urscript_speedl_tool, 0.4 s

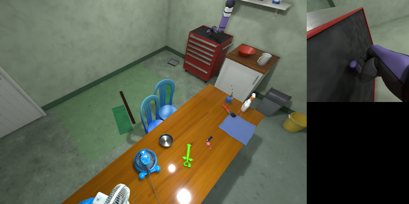R 1032 1260 2722, 39 87 31, -62 0 79, 4, tips 9 29 121, 17 63 122, 7 33 70, -8 29 64, -17 31 56. Base. Camera 2238, 0 76 65, 100 0 0

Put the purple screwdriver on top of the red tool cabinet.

speedl(in_tool([-0.043, 0.000, -0.101, 0.00, 0.00, 0.00]), a=5)
rq_move(244)
set_thumb([0.000, -0.008, 0.001])
set_index([0.000, 0.009, 0.001])
set_middle([0.000, 0.000, 0.005])
set_ring([0.001, -0.002, 0.007])
set_little([0.000, 0.000, 0.003])
set_base([0.000, 0.000, 0.000])
